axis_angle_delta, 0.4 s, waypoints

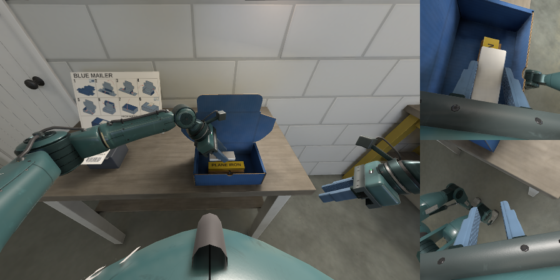R 304 -312 979, 19 49 -85, 69 -68 -24, 33. L 474 -51 943, 0 -61 -79, -100 -2 1, 38. Base. Head 0 43. Camera 112 0 1351, 73 0 -68, 0 -100 0

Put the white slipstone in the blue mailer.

right position: 0.0 0.0 0.0
left position: 0.1 0.0 -4.7; rotation: -0.62 0.65 0.43 0.1; gripper: 2.9
base: 0.0 0.0 0.0
head: 0.1 0.0
